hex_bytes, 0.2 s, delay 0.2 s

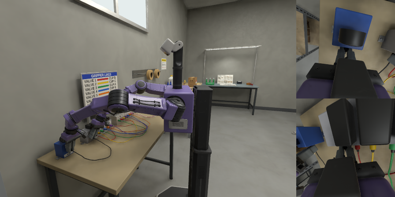R -401 474 935, -41 88 -25, 37 41 83, 13. L -474 472 779, -25 96 11, 41 0 91, 12. Base. Camera 521, 0 22 98, 100 2 0

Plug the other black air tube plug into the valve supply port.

8018037FA800800800BD6800800800800800800BE1800800800
